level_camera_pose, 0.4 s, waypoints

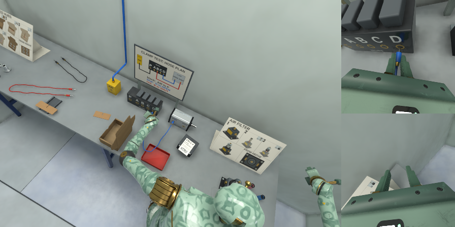R 1004 888 262, 58 60 55, 47 30 -83, 42. L 48 1148 732, 2 66 75, 81 43 -40, 14. Base. Camera 2064, 14 83 54, 99 -17 0
R751722315558560555547530417042 L512787433502566575581543460014 B500500500

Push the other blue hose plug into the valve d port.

L515787439502566575581543460000
